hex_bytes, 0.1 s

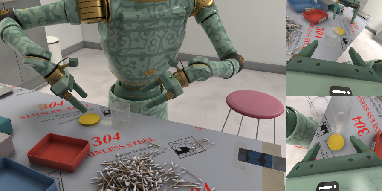R -213 432 779, 58 80 11, 20 -1 -98, 100. L 13 420 789, -88 44 -18, -20 -1 98, 101. Camera 1134, 0 46 89, 100 0 0

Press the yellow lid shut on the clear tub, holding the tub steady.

7987EE8267F78268301717FB7DF87480180080014F
